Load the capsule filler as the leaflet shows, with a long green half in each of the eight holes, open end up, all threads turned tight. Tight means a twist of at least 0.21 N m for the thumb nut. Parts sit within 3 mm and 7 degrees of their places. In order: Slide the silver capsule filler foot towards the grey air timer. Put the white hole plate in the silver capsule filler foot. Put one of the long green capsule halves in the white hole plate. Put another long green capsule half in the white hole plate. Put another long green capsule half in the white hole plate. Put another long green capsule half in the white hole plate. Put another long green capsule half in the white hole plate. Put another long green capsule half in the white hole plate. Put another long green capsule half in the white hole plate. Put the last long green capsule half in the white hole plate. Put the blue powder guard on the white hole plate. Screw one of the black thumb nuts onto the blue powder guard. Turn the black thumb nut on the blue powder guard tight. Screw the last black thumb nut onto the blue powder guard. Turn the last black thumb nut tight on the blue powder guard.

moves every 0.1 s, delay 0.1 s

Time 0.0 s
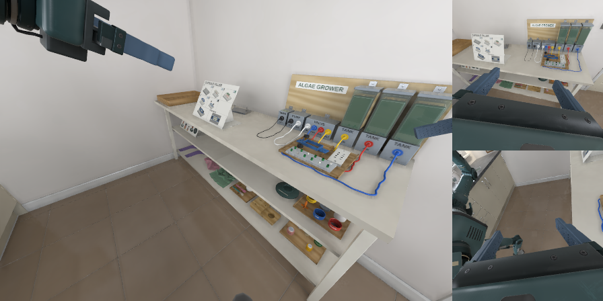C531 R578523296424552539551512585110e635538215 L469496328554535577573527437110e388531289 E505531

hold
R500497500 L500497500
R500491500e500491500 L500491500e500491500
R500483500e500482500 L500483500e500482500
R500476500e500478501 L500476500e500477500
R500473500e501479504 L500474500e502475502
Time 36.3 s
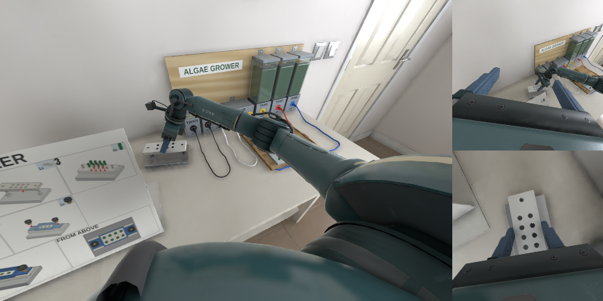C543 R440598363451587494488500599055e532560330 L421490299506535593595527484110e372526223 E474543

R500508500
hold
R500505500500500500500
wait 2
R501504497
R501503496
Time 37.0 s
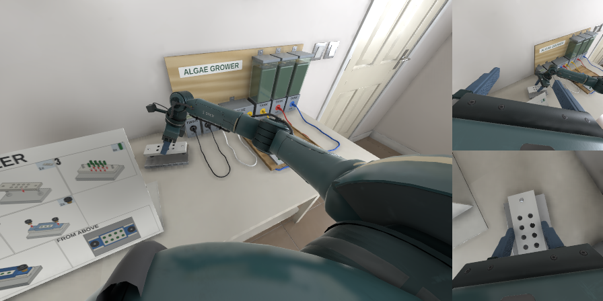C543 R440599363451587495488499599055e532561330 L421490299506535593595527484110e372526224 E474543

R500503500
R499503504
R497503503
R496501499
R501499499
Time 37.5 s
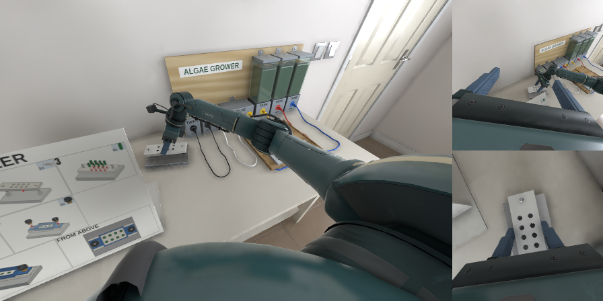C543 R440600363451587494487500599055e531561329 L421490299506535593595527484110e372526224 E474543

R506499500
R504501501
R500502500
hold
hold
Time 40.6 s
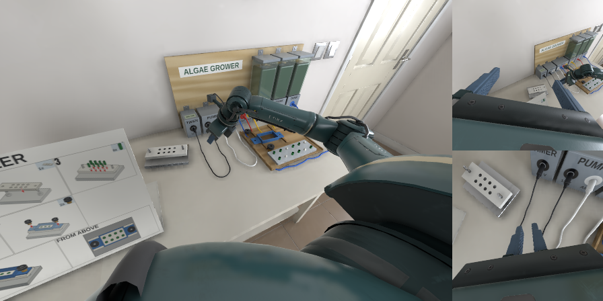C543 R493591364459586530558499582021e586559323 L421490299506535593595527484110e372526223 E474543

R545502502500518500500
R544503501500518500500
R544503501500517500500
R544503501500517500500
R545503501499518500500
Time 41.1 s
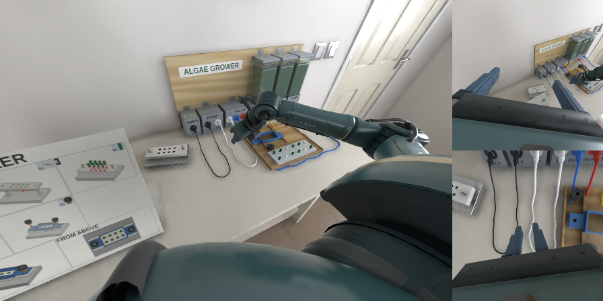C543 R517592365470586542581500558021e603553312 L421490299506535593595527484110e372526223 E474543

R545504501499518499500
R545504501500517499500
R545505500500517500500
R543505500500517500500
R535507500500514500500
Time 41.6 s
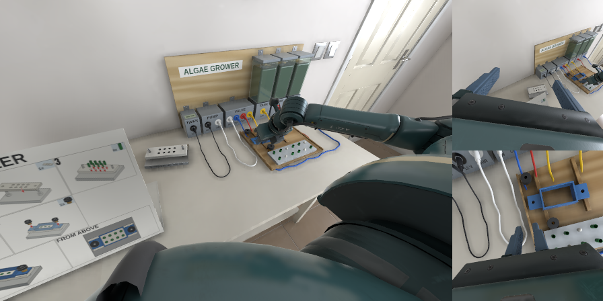C543 R542595365486586549596500528021e615542300 L421490299506535593595527484110e372526223 E474543

R526510500500511500500
R515513500
R506515500
R501510500
hold
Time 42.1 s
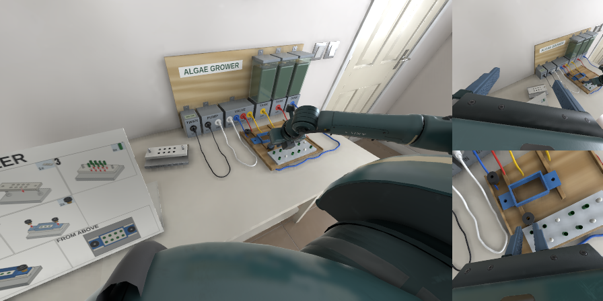C543 R552601365492586550599500515021e617540297 L421490299506535593595527484110e372526223 E474543

R500500500
hold
hold
R502507499500501500497
R504513497500501500496
R503515497
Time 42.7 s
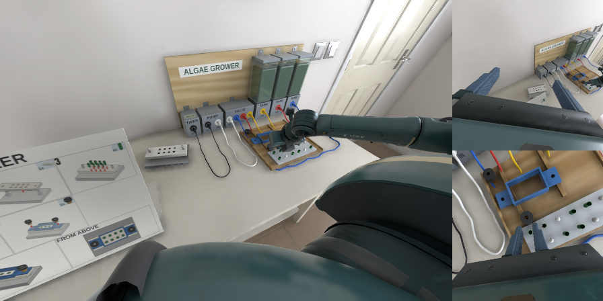C543 R552604364493586550599500514017e617540297 L421490299506535593595527484110e372526223 E474543

R501513499
R500508500
hold
hold
R500500499500500500497
R500500500500500500496
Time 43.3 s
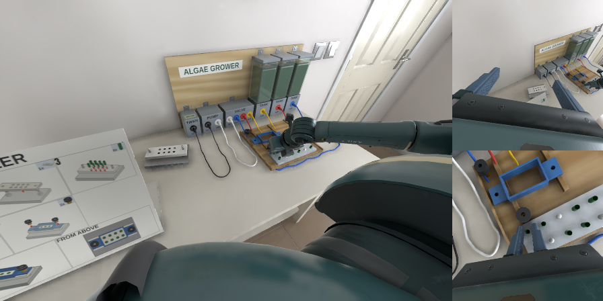C543 R553607364493586551599500514017e617540297 L421490299506535593595527484110e372526223 E474543

hold
R499500500500500500497
hold
R500500500500500500497
hold
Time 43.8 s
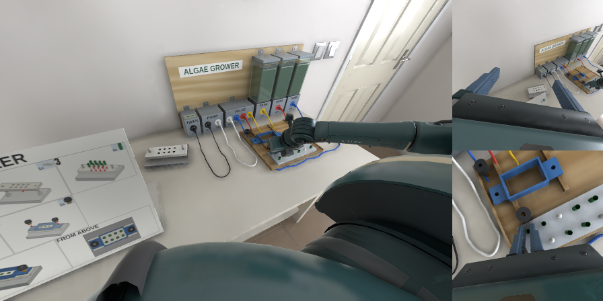C543 R553607364493586551599500514009e617541297 L421490299506535593595527484110e372526223 E474543

hold
hold
hold
R500492500500500500496
R500483500
R500477500
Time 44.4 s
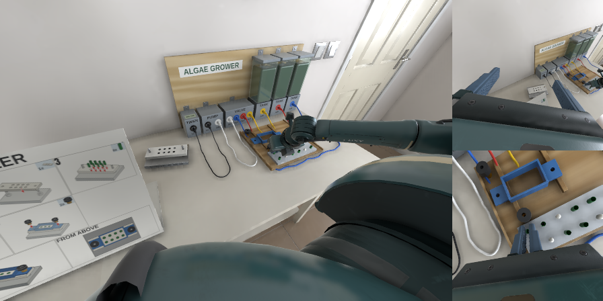C543 R553604364493586551599500514008e617539297 L421490299506535593595527484110e372526223 E474543

R499475501500500500509
R494476501500499500500
R487480500500498500500
R473485501500496500500
R460491501500493500500
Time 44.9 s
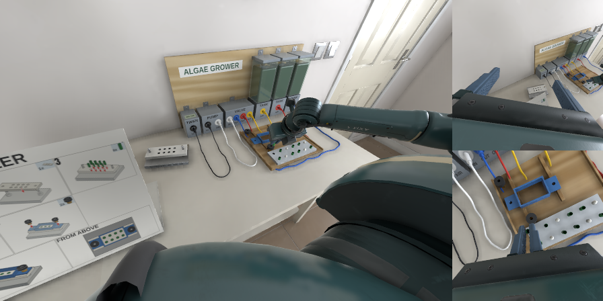C543 R546592364491586550598500518008e616541299 L421490299506535593595527484110e372526224 E474543

R447494501500491500500
R439495501500491500500e461534538
R435496501500490500500e453529538
R434497500500489500500
R434498500500490500500
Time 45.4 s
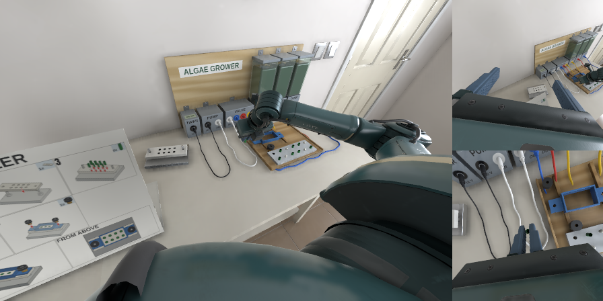C543 R514590365482586547593500536008e594558319 L421491299506535593595527484110e372526223 E474543

R434498500501490501500
R434499500501489501500
R435500500500489501500
R435501499500490501500
R434502499500490500500
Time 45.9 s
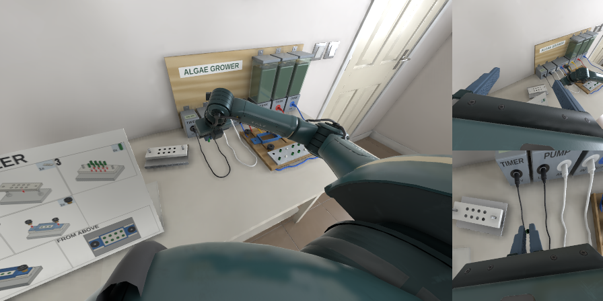C543 R478590366473586543585500553008e563564330 L421491299506535593595527484110e372526223 E474543

R434502500500489500500
R434503500500489501500
R436504500501490501500
R441504500501491501500
R452505500500492501500
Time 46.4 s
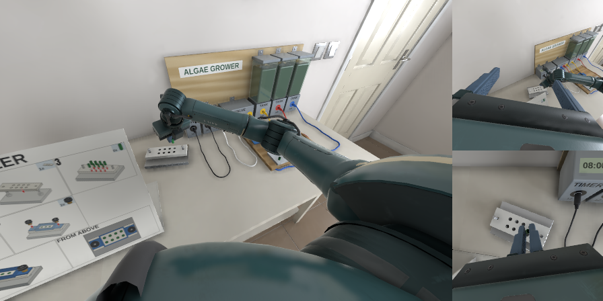C543 R443591366466586537573499568008e532562329 L421491299506535593595527484110e372526223 E474543

R464507500500493501500
R480511501
R493514501
R499511501
hold
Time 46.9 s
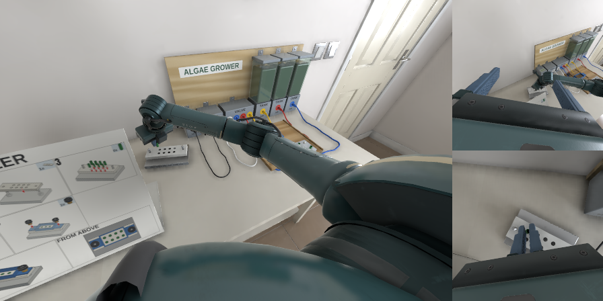C543 R432596366463586535569500573008e524562327 L421491299506535593595527484110e372526223 E474543

hold
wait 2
R501503500
R502507500
R502509500
R501509500
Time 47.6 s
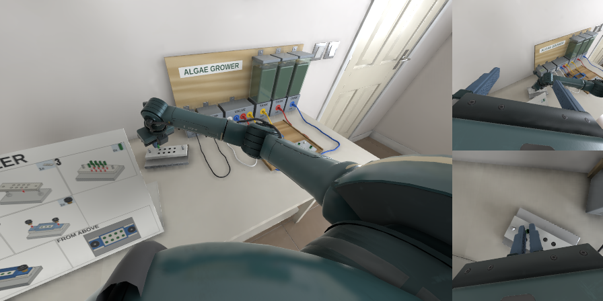C543 R433598366463586535569500572008e524563326 L421491299506535593595527484110e372526223 E474543

R500509500
R500509500
hold
hold
R500501500
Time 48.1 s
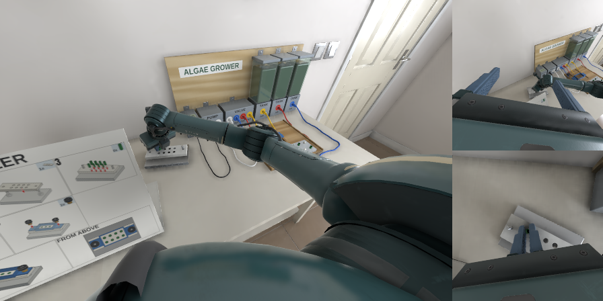C543 R433602366463586535569500572008e524564326 L421491299506535593595527484110e372526223 E474543

hold
R500501500499499500510
hold
R500501500500500500500
hold
R501499500
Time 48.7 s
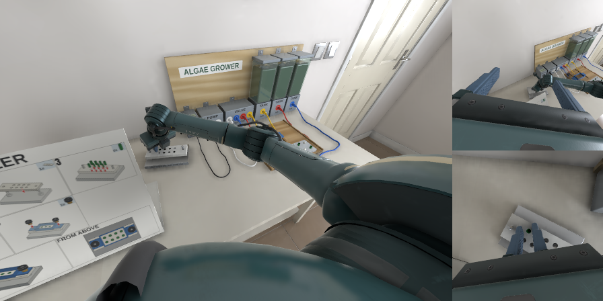C543 R433602366463586535568500573018e525564326 L421491299506535593595527484110e372526223 E474543

R501492500
R501483500500500500497
R506477500500501500500
R515478500500503500497
R530484499500505500500
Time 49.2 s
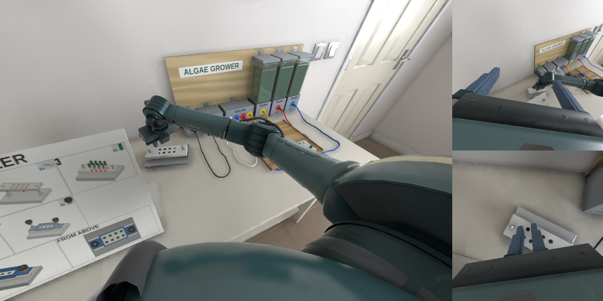C543 R436594366463586536570500572013e528561328 L421491299506535593595527484110e372526223 E474543

R546493498500508500500
R558498497499510500500
R565498496499511500503
R567499496500511499500
R568500496500511499504
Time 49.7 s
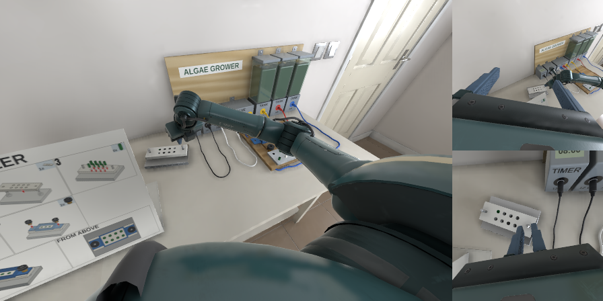C543 R467591363470586542582500558016e555564330 L421491299506535593595527484110e372526223 E474543

R567501496499511500500
R568502495499511500500
R568502496499511499500
R568503496499511499500
R567504495499511499500
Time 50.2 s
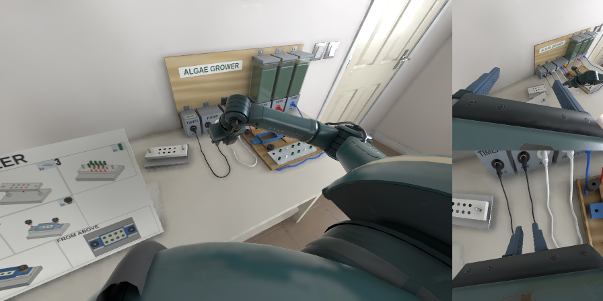C543 R504592361479586546592500540020e587562322 L421491299506535593595527484110e372526223 E474543

R567505495500512499500
R567505496500511499500
R566506495499511500500
R564506495499511500500
R559506496500510499500
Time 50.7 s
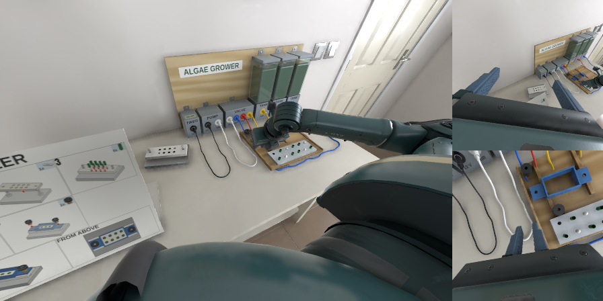C543 R540595357490587549598501520020e614544301 L421491299506535593595527484110e372526223 E474543

R547508497500507499500
R534511497499505500500
R519514499500503500500
R508515500
R502510500
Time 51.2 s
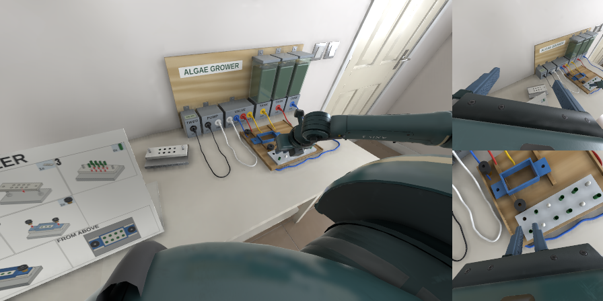C543 R556601356494586550599500511020e620532291 L421491299506535593595527484110e372526223 E474543

hold
hold
hold
R499500500
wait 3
R501506500499500500500
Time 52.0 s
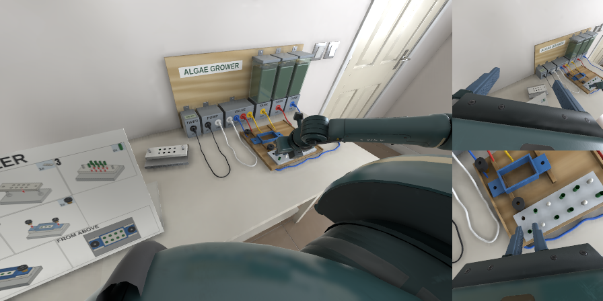C543 R556602356494586550599500511020e620532292 L421491299506535593595527484110e372526223 E474543

R501512499499501500497
R500515499
R500513499
R500507500
hold
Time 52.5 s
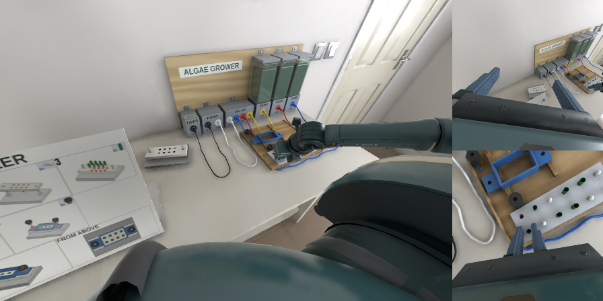C543 R556608356495587549599500511017e619534293 L421491299506535593595527484110e372526223 E474543

hold
R500500500500499500497
R500500500500499500496
hold
R500500500500501500497
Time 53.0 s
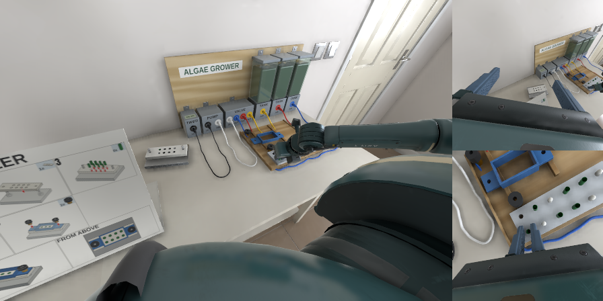C543 R556608356494587549599500511013e619534293 L421491299506535593595527484110e372526223 E474543

hold
R500500500500500500497
hold
hold
hold
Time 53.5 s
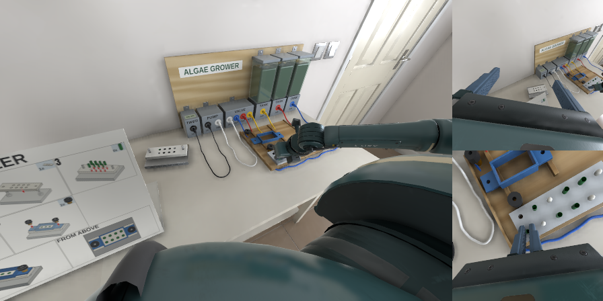C543 R556608356495587549599500511008e619534293 L421491299506535593595527484110e372526223 E474543

hold
R500492500
R500483500
R500477500
R499476500
R494476501
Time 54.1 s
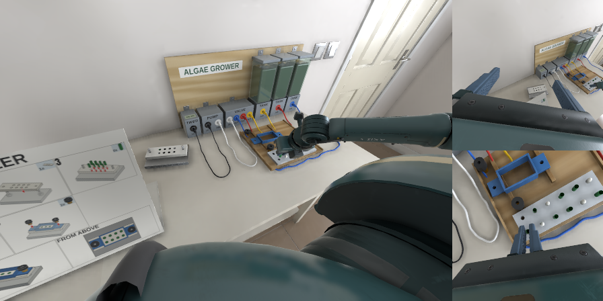C543 R556599356495587549599500511008e620531291 L421491299506535593595527484110e372526223 E474543

R487479502500499500500
R474485503500496500500
R461491504500494500500
R448495505500493500500e472547539
R440496506500493500500e459547545
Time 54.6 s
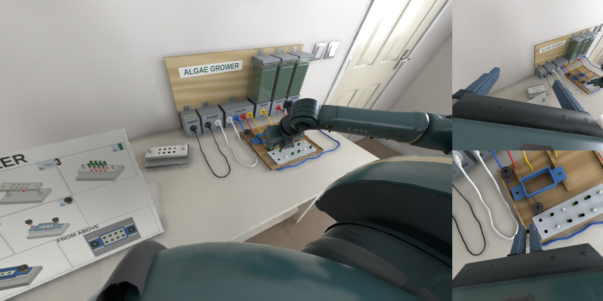C543 R539591358491587548598500519008e613545303 L421491299506535593595527484110e372526223 E474543

R435496506500492500500
R435497505500492500500
R435498505501492500500
R434499505501492500500
R434499505500492501500
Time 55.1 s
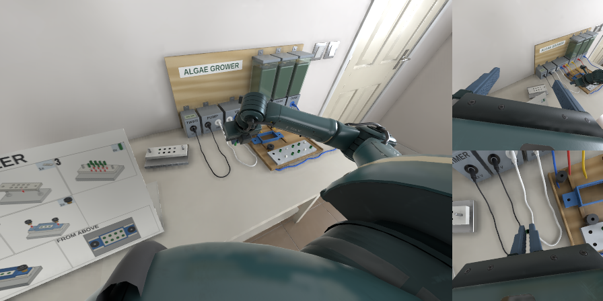C543 R504590361484587547594499533008e583563323 L421491299506535593595527484110e372526223 E474543

R434500505500492501500
R434501504500491501500
R435502504500491501500
R435503505501492501500
R435503505501492501500
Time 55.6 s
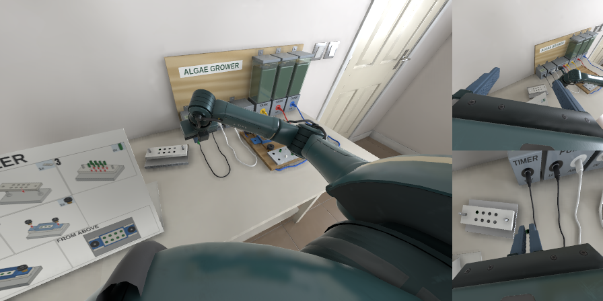C543 R468590364477587544588500547008e551565330 L421491299506535593595527484110e372526223 E474543

R437504504500492501500
R441505504500492501500
R452506504501494501500
R465507503501495501500
R481511502500497501500
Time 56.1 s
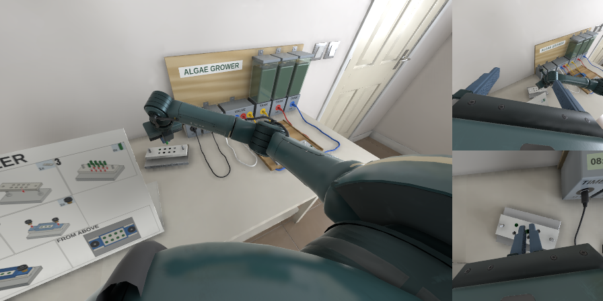C543 R440593367472587541581499558008e526562328 L421491299506535593595527484110e372526223 E474543

R492514502
R498511501
R500504500
hold
hold
hold
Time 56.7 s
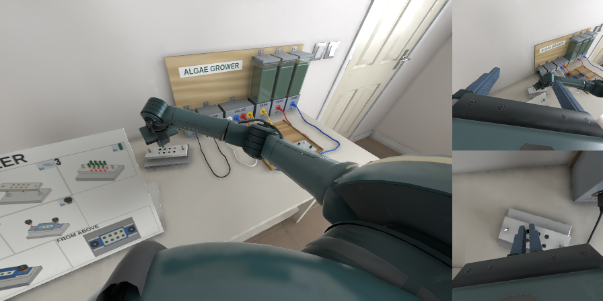C543 R437597367471587540581500559008e525563327 L421491299506535593595527484110e372526223 E474543

R501503500
R502506500
R502509500
R501509499
R500508500
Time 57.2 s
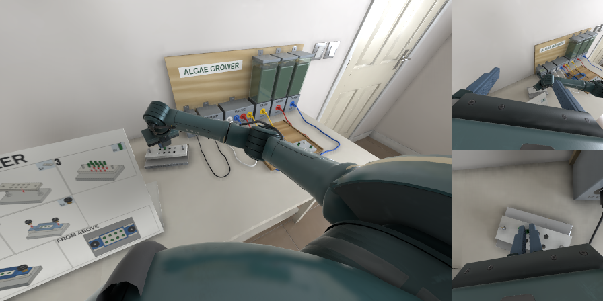C543 R438600367471587540581500559008e526565326 L421491299506535593595527484110e372526223 E474543

R500507500
hold
hold
R500501500499500500510
hold
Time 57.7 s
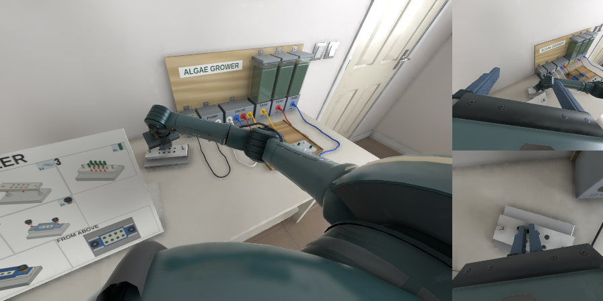C543 R438602367470587540581500559014e526565326 L421491299506535593595527484110e372526223 E474543

R500501501500500499500
hold
R500499501
R500492500
R501483500
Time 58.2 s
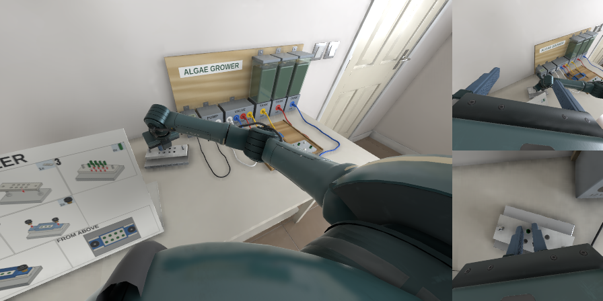C543 R438601367471587540581500559018e525565326 L421491299506535593595527484110e372526223 E474543

R506477500
R514477501500501500497
R530485502500504500500
R546493502500507501500
R557497502500508500497
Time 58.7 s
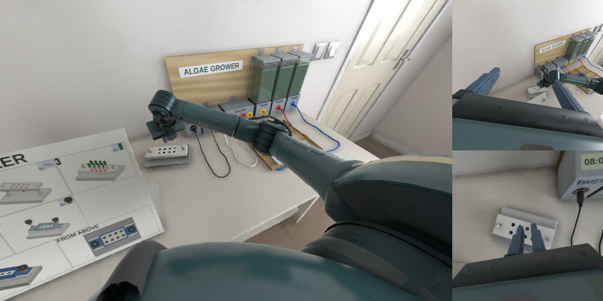C543 R451592367473587542584500554015e537563330 L421491299506535593595527484110e372526223 E474543

R564498502500508500500
R567499501500508500503
R568500501500509500508
R567501501500509500500
R568502502500509499500
